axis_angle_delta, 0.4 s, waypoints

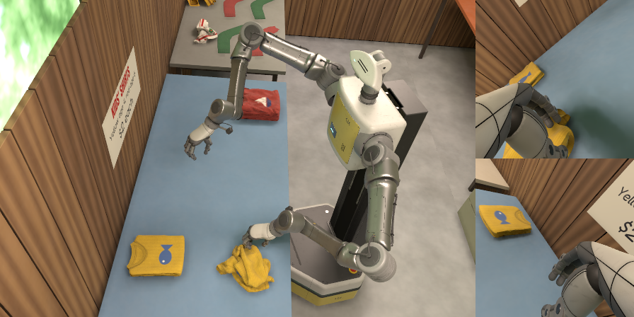R 688 -130 223, 0 0 -100, 98 22 0, 39, tips 14 23 134, 25 78 135, 6 79 135, -12 79 132. L 526 258 74, 0 0 -100, -93 37 0, 37, tips 14 -24 134, 25 -77 136, 7 -77 135, -12 -78 132. Base. Camera 877 1109 1590, -19 -64 -74, -97 23 4

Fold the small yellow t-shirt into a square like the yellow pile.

right rotation: 0.71 0.71 -0.01 0.1; thumb: 0.0 0.0 0.0; index: 0.0 0.0 0.0; middle: 0.0 -0.1 0.0; ring: 0.0 0.0 0.0
left position: 0.0 0.0 -4.5; gripper: 3.7; thumb: 0.0 0.0 0.0; index: 0.0 0.0 0.0; middle: 0.0 0.1 0.0; ring: 0.0 0.1 0.0
base: 0.0 0.0 0.0
